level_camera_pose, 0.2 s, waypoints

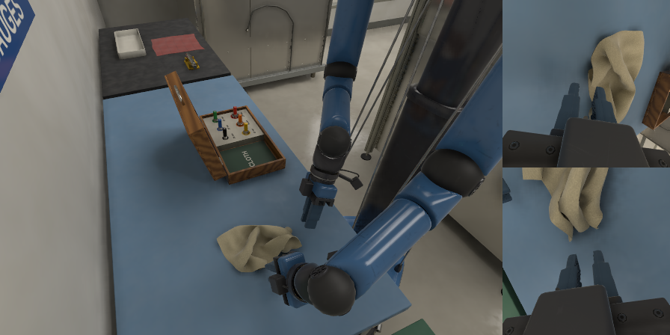R 149 634 453, -20 90 -37, -15 35 93, 20. L 48 641 313, -35 78 52, -24 -61 76, 20. Base. Camera 691, -1 69 72, 100 1 0
R537658363480590463485535593020 L512660328465578552476439576020 B500500500

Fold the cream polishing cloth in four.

R539662355480589459487539591020
